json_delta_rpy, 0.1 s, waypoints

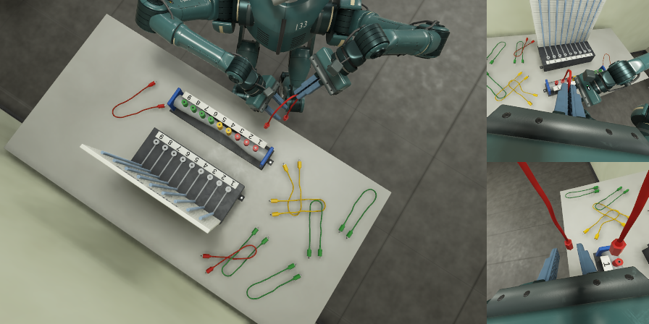R 425 25 218, 31 69 -65, 91 -40 1, 34. L 427 58 404, 42 -62 -66, -82 -57 1, 4. Base. Camera 737 -56 1187, -13 -2 -99, -13 99 0

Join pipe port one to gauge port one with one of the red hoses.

{"right": {"position": {"x": 5.6, "y": 8.4, "z": -6.0}, "rotation": {"roll": 0.1, "pitch": -0.1, "yaw": -0.6}}, "left": {"position": {"x": 0.8, "y": -0.3, "z": 0.3}, "rotation": {"roll": -0.1, "pitch": 0.1, "yaw": 0.4}, "grip": 0.00}, "base": {"forward": -0.1, "left": -0.1, "turn_left": 0.0}}
